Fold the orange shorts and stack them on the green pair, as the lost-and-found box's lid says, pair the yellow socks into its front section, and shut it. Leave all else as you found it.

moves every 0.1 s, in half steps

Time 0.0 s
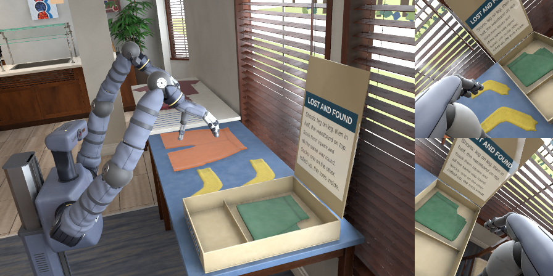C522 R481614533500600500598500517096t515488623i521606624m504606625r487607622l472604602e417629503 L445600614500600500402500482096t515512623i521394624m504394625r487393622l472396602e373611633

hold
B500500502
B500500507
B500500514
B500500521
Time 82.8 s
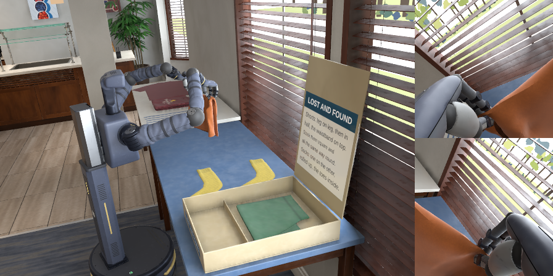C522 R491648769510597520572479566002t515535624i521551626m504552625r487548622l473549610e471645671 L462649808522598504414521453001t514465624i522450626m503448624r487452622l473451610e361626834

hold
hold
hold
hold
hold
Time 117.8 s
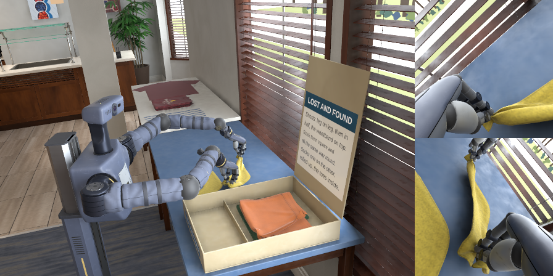C522 R506722645500600500570500572000t513543624i522550626m501550626r487547622l472549609e465673550 L527722717500600500402500482000t513456623i521452625m502449627r487453622l473451609e423664718

R490500485 L487500484
R489500479500498500500 L481500481500498500500
R485500476 L477498479
R482500476500498500500 L474498474500498500500
R479500475 L471500474500496500500
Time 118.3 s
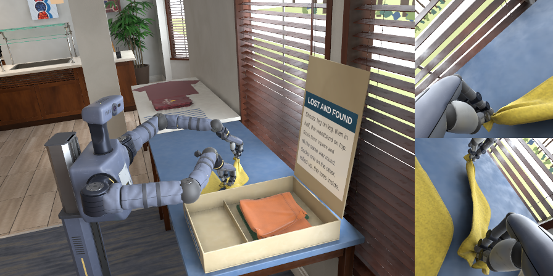C522 R502722639500600500569500573000t513543624i522550626m501550626r487547622l472549609e467673543 L522722711500600500402500481000t513456623i521452625m502449627r487453622l473451609e419664720

R477500472500498500500 L467500474
R474500471498496501500 L464500473500498500500
R471500474 L462498474500498500500
R469498475501496502500 L460500476498496501500
R468500476 L459500477498496501500
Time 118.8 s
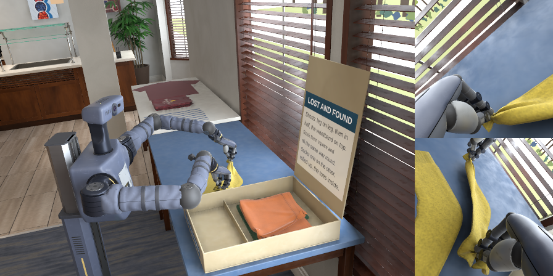C522 R494722632500600500567500575000t513543624i522550626m501550626r487547622l472549609e467674533 L511722704500600500402500478000t513456623i521452625m502449627r487453622l473451609e411665723

R467500478500496500500e501492476 L457500478
R465500480 L455500482500496500500e468504509
R465500482498496501500 L453500485e465500508
R462502486 L454500484500496500500
R461502487500496500500 L454502484
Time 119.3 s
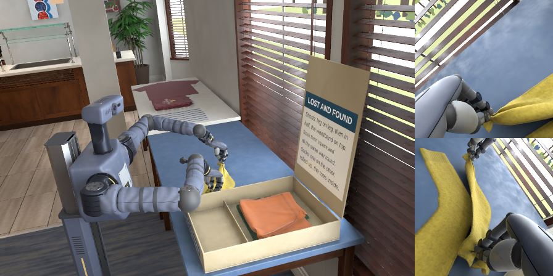C522 R485722627500600500564500577000t513543624i522550626m501550626r487547622l472549609e467672527 L499722699500600500403501475000t513456623i521452625m502449627r487453622l473451609e401666726

R462500489500496500500 L455502489498496501500
R463502491 L454502492
R462504496500496500500 L455504496500498500500
R461508502 L455510500501496502500
R463514505498498501500 L458514505
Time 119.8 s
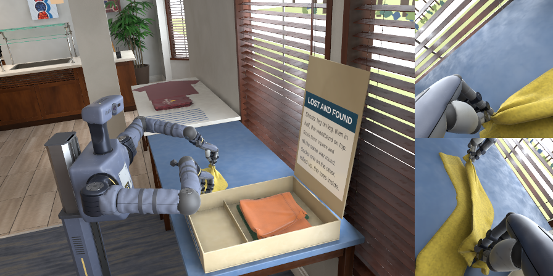C522 R474724625500600500562500579000t513543624i522550626m501550626r487547622l472549609e467674525 L486724698500600500404500472000t513456623i521452625m502449627r487453622l473451609e390669727

R464518507498498501500 L462516508500498500500
R468518506500498500500 L467518507
R472518504 L473518506
R478520502 L477520505
R481520500 L482520505
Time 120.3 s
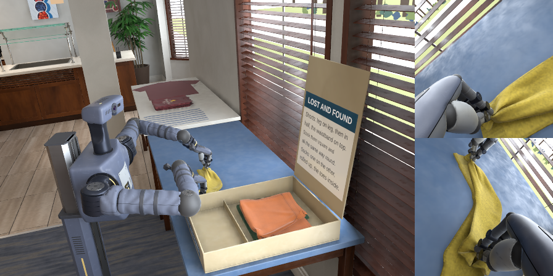C522 R466729627500600500561500579000t513543624i522550626m501550626r487547622l472549609e467677527 L478728700500600500404500471000t513456623i521452625m502449627r487453622l473451609e381670727

R484518501 L486518504
R488514500 L489514502
R494508499 L494508502
hold
R500502500
hold
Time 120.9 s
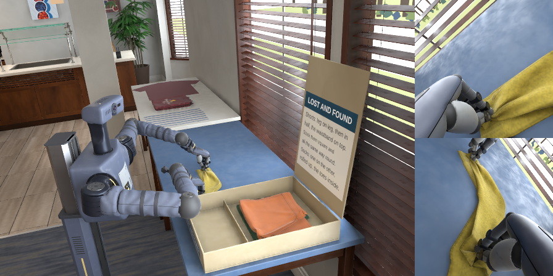C522 R463732627500600500561500579000t513543624i522550626m501550626r487547622l472549609e466679528 L475731700500600500404500471000t513456623i521452625m502449627r487453622l473451609e379670727

Rm504487493 Lt508463479r500499500
R499502498t505526487i498487494m503495496r499507501l498507501 L498504501t505477489i498509496m502506495r499492501l498493501
R497504495t503497498i499509500m502512499r499521502l498517502 Lt503504499i500489501m501487499r498479502l497479502
R497504495t501476501i499524500m501521500r500527500l499525501 Lt503524501i500473501m501477499r500472501l499472500e499506498
R497502495t501471501i497525500m501524500r501519499l502523499 L500504500t504532501i500471499m501474499r501481500l502477499
R498500497t500473501i497525498m502522499r502508498 L500502500t502529501i499475498m501482499r502491498
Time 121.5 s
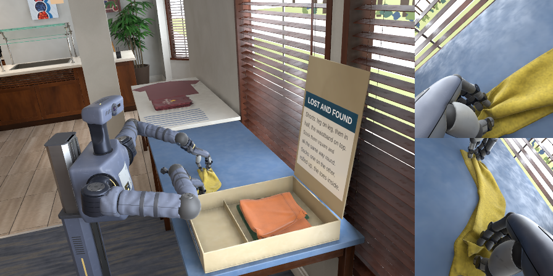C522 R462732626500600500561500579027t515526625i522568626m503568625r487572623l471573611e466680527 L475732700500600500404500471030t515474624i521430626m504428626r487427623l471425610e379671727

R498500497t500489500i497517498m502516499r501506499l502507498 Lt500512500i499484497m501490498r501494499l501494499
R498500497t500498500i497511498m502510499 Li500490498m501495498
R497500495i500501500 Lt500498500i500501500r500496500
R497500495i502494502m500501500l500501500 L499500498i501506502m500501501
R497500495m500499501 Li500507502m499503501
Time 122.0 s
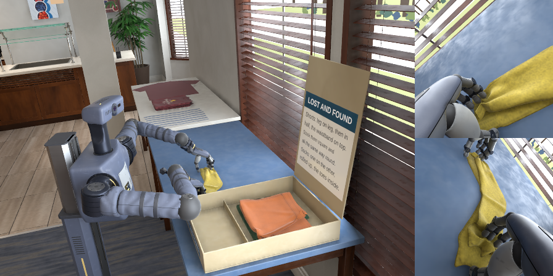C522 R462732625500600500561500579053t515516625i520582624m505585624r488578622l472580609e466680526 L475732700500600500404500471052t515485624i521417624m505418624r488421622l472419609e379671727

R497500495i501495501m499495501 L498500501m499504501
R497500495i500497500m499494501 L498500501i500503500
R497500495i500497500m499494501 Li500502500
R497500495m499496500 L499500498
R497500495m499497500
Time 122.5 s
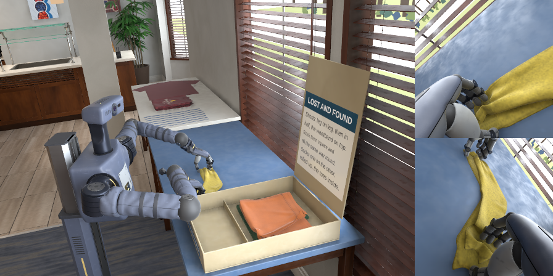C522 R461732623500600500561500579046t515516625i521577626m504578626r488578622l472580609e466680525 L475732700500600500404500471048t515485624i521422625m504422625r488421622l472419609e378671727

R495500496
R495502496 L497500499
R498500497
R498494497e501492497 L500494500
R499488498i500500499e502486499 L500486500
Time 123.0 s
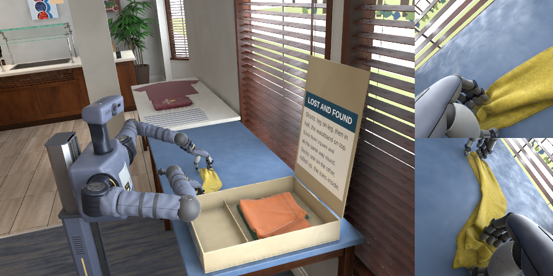C522 R460732622500600500561500579045t515516625i521576626m503576625r488578622l472580609e466680524 L474732700500600500404500471048t515485624i521422625m504422625r488421622l472419609e378671727

R500478500m501500500e503480501 L500476500
R498466501i500501500m501501500 L500466500i500499500
R500456500 L500458500
R500454500m500501500 L500454500
R500470500 L500470500
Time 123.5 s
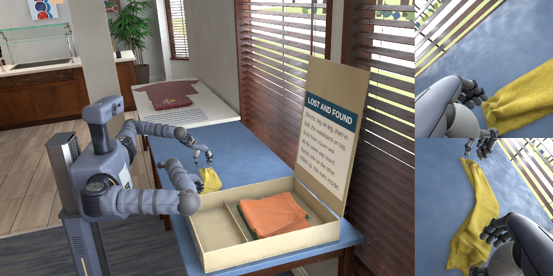C522 R460722622500600500561500579046t515516625i521577625m504577625r488578622l472580609e467673524 L474722700500600500404500471048t515485624i521422625m504422625r488421622l472419609e377671727

hold
R500500500 L500500500
hold
hold
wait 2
R502502499
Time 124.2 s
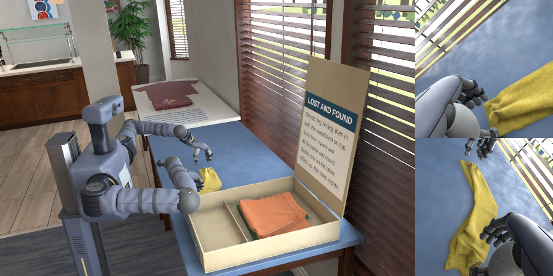C522 R460721622500600500561500579046t515516625i521577625m504577625r488578622l472580609e467673525 L474721700500600500404500471048t515485624i521422625m504422625r488421622l472419609e377671727

hold
hold
hold
R498504504502500499500t500504500i500498500m500499500r500496500l500496500
R496510505t501518497i500491499m500495499
R494514506503500498500t500505499i500497499m500498499
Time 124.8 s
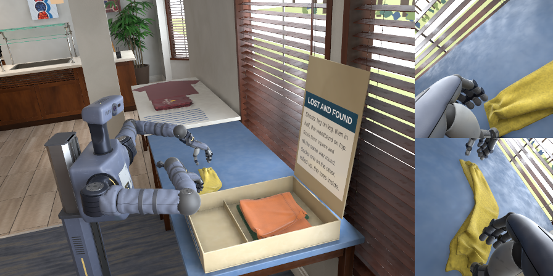C522 R460723623501600500561499579033t515525624i521572625m504574625r488575622l472577609e467674525 L474721700500600500404500471048t515485624i521422625m504422625r488421622l472419609e377671727

R493516507t501518496i500490498m500493499
R493520507503500498500t499493501i500502500m500499500
R495522503505500497500i500502501m500500501
R496524500
R496522498503500498500
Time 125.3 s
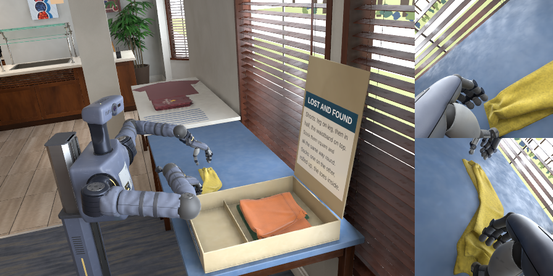C522 R458728625503600504561495579037t515521624i521573625m504573625r488574622l472576609e466679525 L474721700500600500404500471048t516485624i521422625m504422625r488421622l472419609e377671727

R496522498i500501500
R498520497
R499516498
R499514498
hold
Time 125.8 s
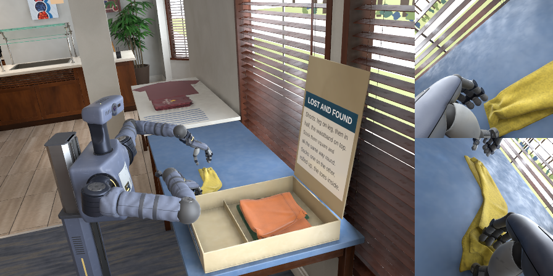C522 R458733624504600505561494579038t514520624i521573625m504573625r488574622l472576609e466682525 L474721700500600500404500471048t516485624i521422625m504422625r488421622l472419609e377671727

hold
Rt501500500
hold
Rt501503500i500496500m500495500r500496500l500495500
R501504502t500504500r500495500l500494500e501496502
R502504503i500495500m500495500r500495500e500496504
R502504503t500504500i500495500m500495500r500495500l500495500e500498504
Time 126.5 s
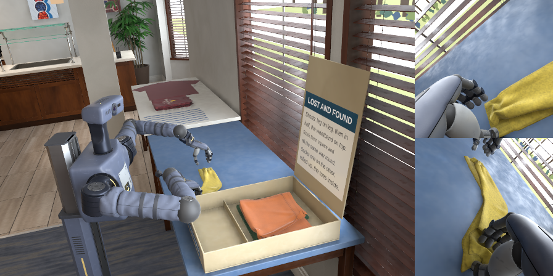C522 R458733625504600505560494579030t515524624i521569625m504569625r488569622l472571609e466682525 L474721700500600500404500471048t515485624i521422625m504422625r488421622l472419609e377671727

R502504503t500503500i500496500m500495500r500495500l500495500
R502504503498500501500t500503500i500495500m500495500r500495500l500495500
R504504502t500504500i500495500m500495500r500495500l500495500
R503504501t500504500i500495500m500495500r500495500l500495500
R501504502t500504500i500495500m500495500r500495500l500495500
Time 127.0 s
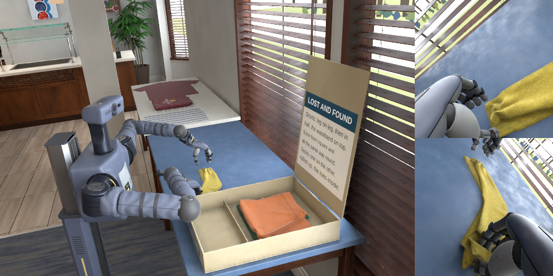C522 R459733626504600505560494579018t515529624i521562625m504562625r488561622l472562609e466681526 L474721700500600500404500471048t516485624i521422625m504422625r488421622l472419609e377671727

R501504502t500504500i500495500m500495500r500495500l501495500
R502504503t500504500i500495500m500495500r500495500l501495500
R502504503497500502500t500504500i500495500m500495500r500495500l500495500
R503504501t500504500i500495500m500495500r500495500l500495500
R503504501t500505500i500494500m500495500r500495500l500495500
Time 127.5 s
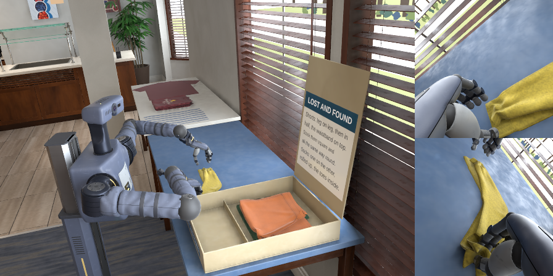C522 R460732627503600504560495580006t515534624i521555626m504555625r488554622l472555609e466681527 L474721700500600500404500471048t515485624i521422625m504422625r488421622l472419609e377671727

R501504502t500505500i500494500m500495500r500495500l500495500
Rt500506500i500494499m500495500r500494500l500495500
Rt500507499i500493498m500494499
Rt500505499i500496499m500496500
Rt502520493i499489496m500495497
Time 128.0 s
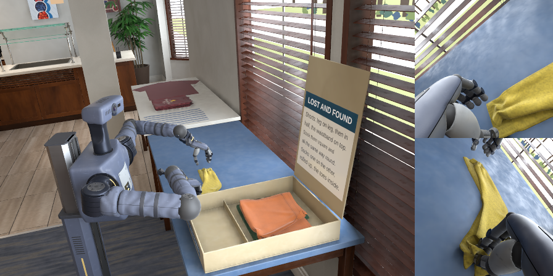C522 R460732627503600503560495580001t515534626i521551626m504550626r488547622l472549609e466681528 L474721700500600500404500471048t516485624i521422625m504422625r488421622l472419609e377671727

Rt504535484i498481491m501491494
Rt506545475i497475487m501488493
hold
hold
hold
R501498502498500501500
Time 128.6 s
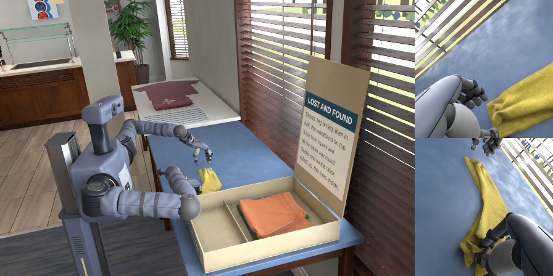C522 R460732627503600503560496580000t515536625i521551626m507551626r488547622l472549609e466681528 L474721700500600500404500471048t516485624i521422625m504422625r488421622l472419609e377671727

R501490502497500502500
R504482502496500505500
R505476504496500505500
R506476506495500503500
R505478508493500504500
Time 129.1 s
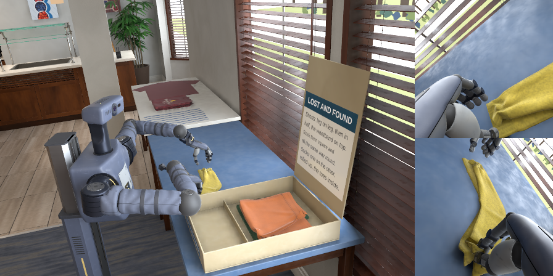C522 R461728628500600499561501580000t515537625i521551626m507551626r488547622l472549609e467677530 L474721700500600500404500471048t516485624i521422625m504422625r488421622l472419609e377671727

R508480512492500505500
R509484513490500507500
R513486516488500508500
R515486519489500509500
R516490521489500509500
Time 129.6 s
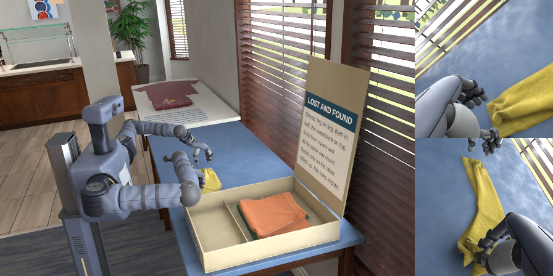C522 R463723631492599490560513579000t515537625i521551626m507551626r488547622l472549609e467672537 L474721700500600500404500471048t515485624i521422625m504422625r488421622l472419609e377671727

R516496521488500508500
R515500519488500508500e497484535
R515502519489500509500e496490534
R515504519491500508500
R515508519490500507500
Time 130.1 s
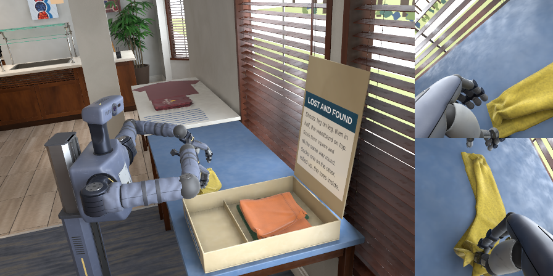C522 R467723636485597480559525577000t515537625i521551626m507551626r488547622l472549609e466670547 L474721700500600500404500471048t515485624i521422625m504422625r488421622l472419609e377671727

R514510517490500507500
R511510517490500507500
R509512513492500505500
R509516511493500504500
R508518509495500503500
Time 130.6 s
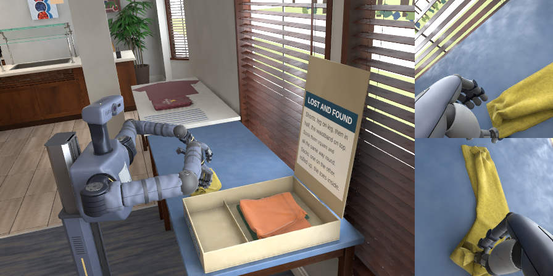C522 R470726641478593471557536574000t515537625i521551626m507551626r488547622l472549609e464671555 L474721700500600500404500471048t516485624i521422625m504422625r488421622l472419609e377671727

R505516508495500503500
R502510503
hold
hold
hold
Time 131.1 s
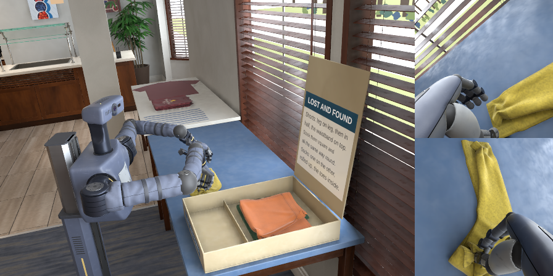C522 R471729641477592469556539573000t515537625i521551626m507551626r488547622l472549609e463673558 L474721700500600500404500471048t516485624i521422625m504422625r488421622l472419609e377671727

hold
R502498503t505539480i498478490m498489494r500502500l500502500 L500496500500506500500t499495500i500505500m500505500r500505500l500504500
R504498507t502521491i499493496m498499497r499508500l499507501 L500492500500512500500
R505500508t500498498i500511500m498512499r499518500l499517501 L500490500500516500500i500505500m500505500r500505500l500504500
R504500507t500490500i500516501m499512500r500515500l500519500 L499490498499516503500t500496500i500505500m500505500r500505500l501505500
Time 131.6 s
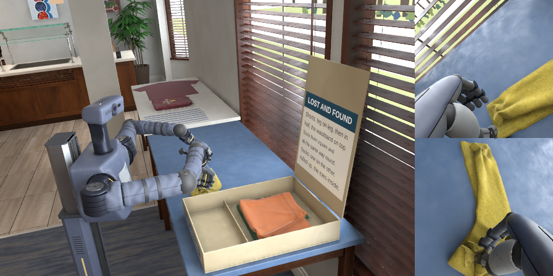C522 R472729643477592469556539573001t515538624i521554626m505555625r487555622l471556610e463672559 L474720700500600500402500478039t515480624i521426625m504427625r488426622l472423609e376671727

R506500506502502499500t500486500i500518500m499515500r501508499l501513499 L498490497499518503500i500504500r500504500
R506500506t500489501i500510499m499509500r501506500l501506499 L500488496500518500500t500496500l500504500
R504500507t500496500i500502499m499504500 L501488497500518500500t500496500i500502500l500502500
R504500507 L498488497501520502500t501487497i500507498m500503499
R504500507502498499500t500501500 L498490497501522502500t500498500i500502500m500501500
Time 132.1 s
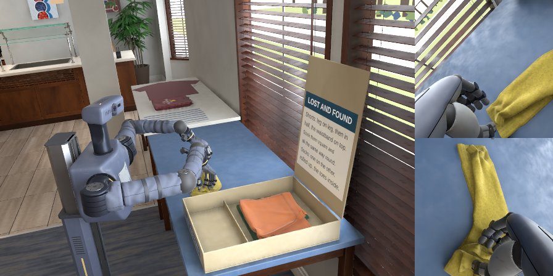C522 R473729645477593470557538573028t515525624i521568625m504568625r488567622l472570609e462673561 L474717700498600501400498496027t515473624i521432625m504431625r488430622l472428609e375671727

R504498507i500499500 L498490494499522503500t500502500i500498500
R504488502503500498500 L498488494499522503500i500496501
R502478499505502497500 L498488494500522500500e503508498
R502470499507500496500 L497488492500522500500m500499500
R502464499508500495500 L497490492499524503500
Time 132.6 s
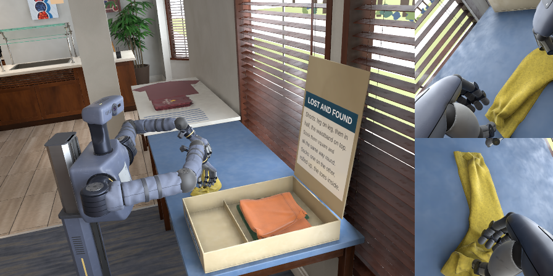C522 R474724646480594473557533575026t515526624i521567625m504568625r488567622l472570609e463671560 L474713698497600501402497517029t515475624i521431625m504431625r488430622l473428609e375672727

R501462497508500495500 L497490492499524503500
R501464497508500495500e505476485 L499490491499524503500
R500468500506500494500 L499490491501526502500
R500474500505500497500 L497492492500524500500
R500484500503500498500 L498494494500514500500
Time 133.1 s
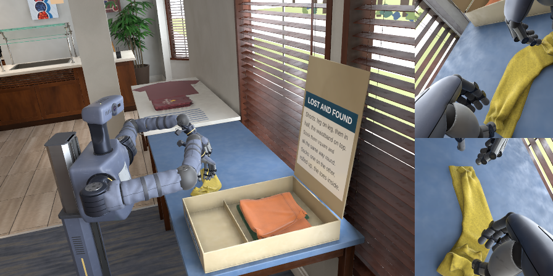C522 R475715646485597480559525577026t515526624i521567625m504568625r488567622l472570609e464666556 L473711696496600502409495540030t515475624i521431625m504431625r488430622l473428609e378671727

hold
L500500500
hold
R500498496 L499500498498502501500
R499482487503500498500 L498496494501512502500
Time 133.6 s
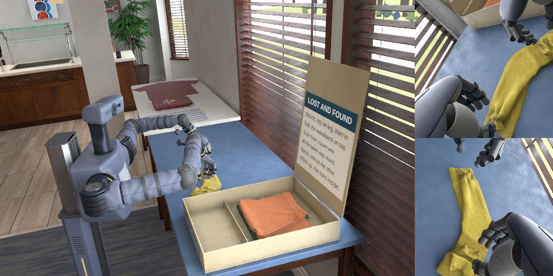C522 R475715645485597480559525577026t515526624i521567625m504568625r488567622l472570609e464666555 L473711696496600502410495543030t515475624i521431625m504431625r488430622l473428609e378671727

R498464475505500497500 L498492489504522502500
R497454466507500496500e507456452 L497490485504526502500
R496450460508500495500e506446446 L496490483501526502500
R493450457508500495500e506470446 L495490482501528502500
R494452454508500495500e506490446 L495490482501528502500
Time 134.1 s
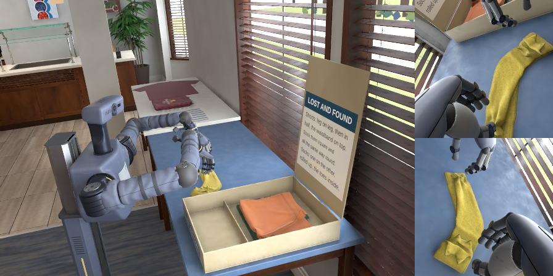C522 R474703636490599487560516578026t515526624i521567625m504568625r488567622l472570609e466657543 L472708692495600505423492563030t515475624i521431625m504431625r488430622l473428609e382670728

R494460447508500495500e504494440 L497490481502526503500
R491468442507500493500 L498492478504528502500
R490476437504500495500 L495492474503528501500
R490482433503500498500 L495492474502528503500
R487488425 L494492473502528503500
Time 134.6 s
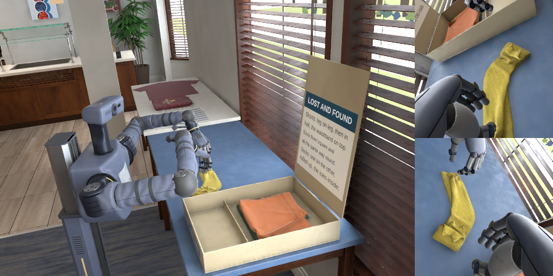C522 R471695620495600493561508579026t515526624i521567625m504568625r488567622l472570609e466656524 L471706686495599509442489581030t515475624i521431625m504431625r488430622l473428609e388668727

R487490420502500499500 L496494472502528503500
R483488415502500499500 L496494472503528501500
R480488410502500499500e474500405 L495496470503526501500
R480490406502500499500e466502403 L495496470502526503500
R479492404502500499500e459508403 L494498468502528503500
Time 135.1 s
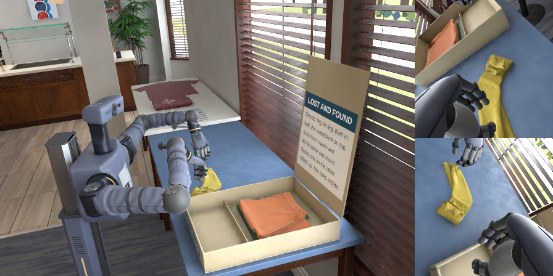C522 R467692599497600496561505579026t515526624i521567625m504568625r488567622l472570609e459657499 L470705679496599513463486592030t515475624i521431625m504431625r488430622l473428609e395666727

R478492403502498499500e449512399 L495500467503528501500
R476492401503498498500e437514398 L495500467503526501500
R475496399e425516398 L495500463506526501500
R475498399502500499500 L495502458507526500500
R475496402502500499500 L495502456504526500500e534482490
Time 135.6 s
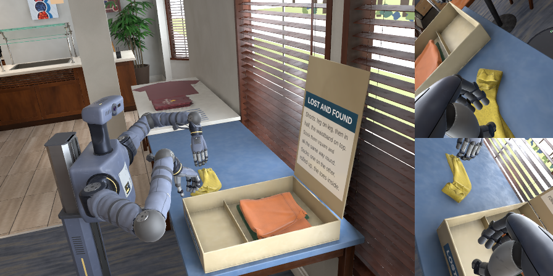C522 R460690569500600499561501579026t515526624i521567625m504568625r488567622l472570609e440661472 L468705668499598518491482598030t515475624i521431625m504431625r488430622l473428609e404663725

R476498404502500499500 L497504454504524500500
R475500406 L496504453504524500500
R474500408 L495506451504524500500
R475500409 L497506452504524500500
R474502412 L498508453504524500500
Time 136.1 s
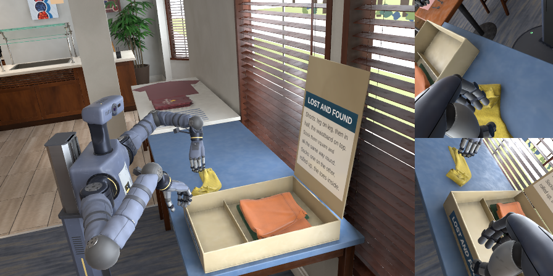C522 R452690543501600500561499579026t515526624i521567625m504568625r488567622l472570609e408666453 L467706655504597522514477596030t515475624i521431625m504431625r488430622l473428609e415659721

R474502415 L497508454504522500500
R475502416 L495508456504522500500
R477500420 L496508457504522500500
R476502423 L497510462503522498500
R476504425e410506508 L497512466503520498500
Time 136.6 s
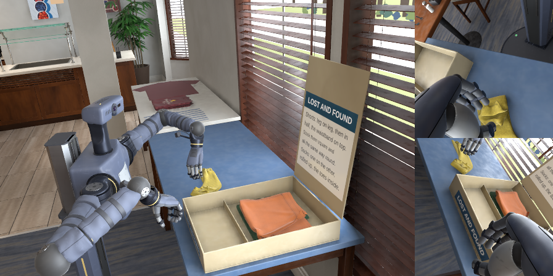C522 R445690520501600500561499579026t515526624i521567625m504568625r488567622l472570609e375666450 L466709643511596525534473590030t515475624i521431625m504431625r488430622l473428609e427657715

R476504430e422510512 L497512469504518500500
R477504434e433508515 L496512472504518500500
R478504436 L497516473506516498500
R479504442 L498524478507514496500
R480504446 L497534481508512495500e525496479
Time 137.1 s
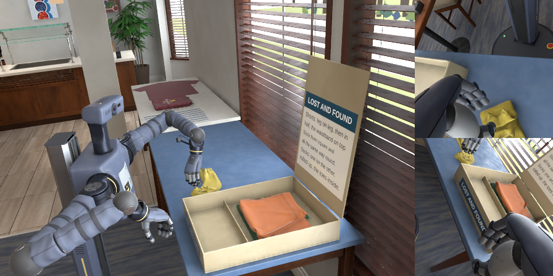C522 R439692502501600501561499579026t515526624i521567625m504568625r488567622l472570609e356668455 L466713636517594528548467582030t515475624i521431625m504431625r488430622l473428609e435656709

R483504451 L495538482508510495500
R486504459 L496536483508510495500
R492502477 L499522491
R497500492 L499506498
hold
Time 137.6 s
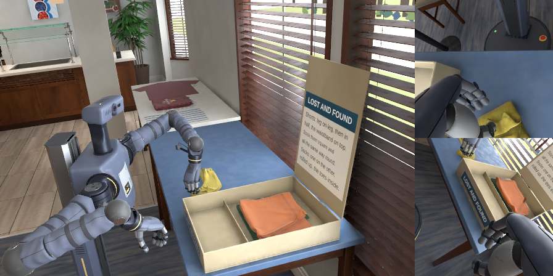C522 R436692493501600500561499579026t515526624i521567625m504568625r488567622l472570609e350669457 L465720632522592532552461576030t515475624i521431625m504431625r488430622l473428609e440657705

hold
L500500500
hold
L500502500502500499500t500506500i500495500m500495500r500495500l500495500
L500504500503500498500
L497506499505500497500
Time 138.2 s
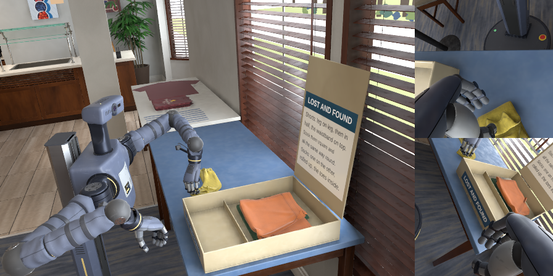C522 R435692493500600500561500579026t515526624i521567625m504568625r488567622l472570609e350669457 L465721633522592533551460576035t515478624i521428625m504428625r488427622l472425609e440657705

L497508499505500497500
L498510501507500496500
L499514503508500495500
L497514502508500495500
L497516502508500495500
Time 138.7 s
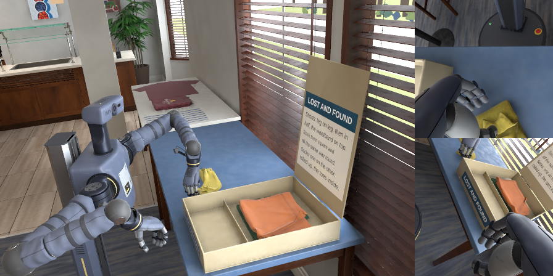C522 R436692493500600500561500579026t515526624i521567625m504568625r488567622l472570609e350669457 L465724633526588540549452573040t515481624i521426625m504426625r488425622l472423609e442656703

L499516503508500495500
L500516504508500495500
L500516504508500495500
L502514506507500496500
L503512508504500495500
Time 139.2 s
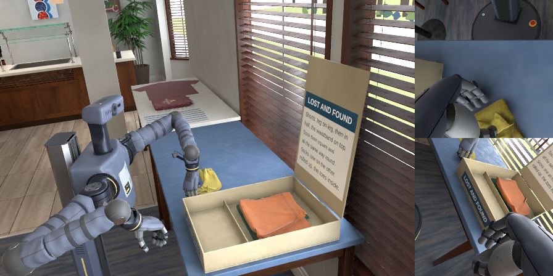C522 R436692493500600500561500579026t515526624i521567625m504568625r488567622l472570609e350669457 L465728635531583546547445569040t515481624i521426625m504426625r488425622l472423609e444657701

L507508510
L505504508500500500500
hold
hold
hold
L501500502t500496500i500505500m500505500r500505500l500504500
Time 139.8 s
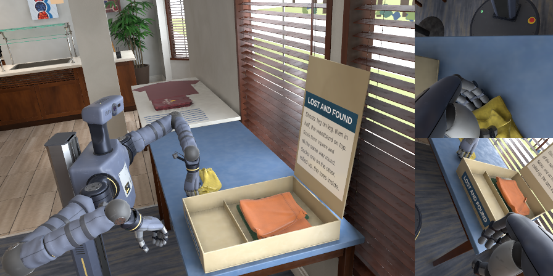C522 R436692493500600500561500579026t515526624i521567625m504568625r488567622l472570609e350669457 L466729636532583547546444569040t515481624i521426625m504426625r488425622l472423609e443658702

L501502502
L501504502t500496500r500505500l500504500
L501502502t500497500i500505500m500505500r500505500l500505500
L501502502t500497500r500505500l500505500
L501502502i500505500m500505500r500506500l500505500
